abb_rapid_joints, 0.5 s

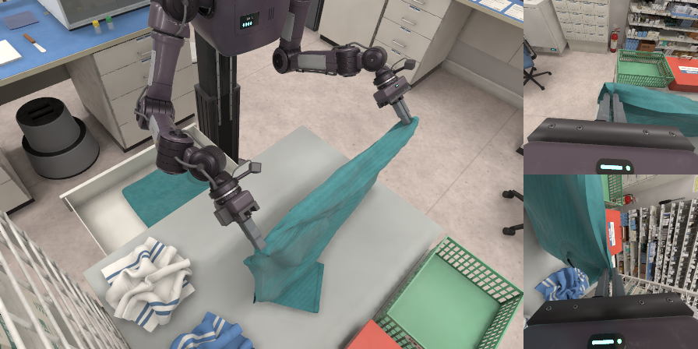R joints 16 28 14 96 -54 -44 -44, 650 -366 1146, 81 9 -57, 57 6 82, 5. L joints 1 -8 -1 121 26 -64 -26, 579 249 1145, 81 9 -58, 11 -99 0, 4. Torso joints 900. Base. Camera 886 -595 1816, -45 41 -79, 60 80 7
T_ROB_R: MoveAbsJ [16.0,28.1,14.3,95.9,-53.7,-43.5,-43.6], vmax, fine, tool0;
T_ROB_R: g_MoveTo 4.6;
T_ROB_L: MoveAbsJ [0.9,-8.5,-1.2,120.9,26.3,-63.9,-26.4], vmax, fine, tool0;
T_ROB_L: g_MoveTo 3.6;
Set_torso [900.3];
Set_base [0.0,0.0,0.0];

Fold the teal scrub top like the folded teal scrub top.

T_ROB_R: MoveAbsJ [5.0,27.8,17.5,100.7,-51.7,-40.7,-45.0], vmax, fine, tool0;
T_ROB_R: g_MoveTo 6.6;
T_ROB_L: MoveAbsJ [-10.8,-9.3,-1.0,124.7,20.2,-59.0,-21.7], vmax, fine, tool0;
T_ROB_L: g_MoveTo 0.0;
